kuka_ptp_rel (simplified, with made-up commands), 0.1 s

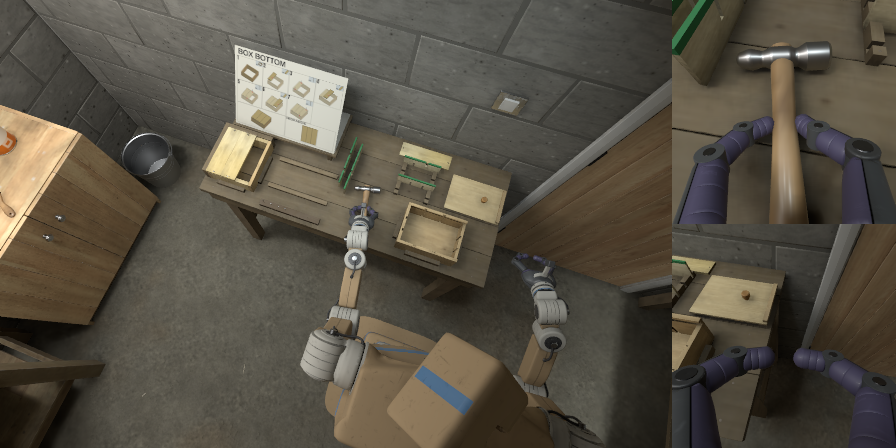R joints 12 2 -5 119 -18 -75 107, 520 -216 207, 81 11 -58, 14 -99 1, 15, tips 0 -16 130, 0 16 130. L joints 15 -4 11 78 4 -44 86, 563 339 18, 74 11 -67, 19 -98 5, 15, tips 0 17 146, 0 -15 145. Torso joints 577. Base. Camera 47 253 1385, 29 12 -95, 34 -94 -1

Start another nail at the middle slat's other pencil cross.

L: GRIP(2.1)
L: SET_thumb({thumb_x 0.0, thumb_y 10.5, thumb_z 4.5})
L: SET_index({index_x 0.0, index_y -13.1, index_z 6.0})
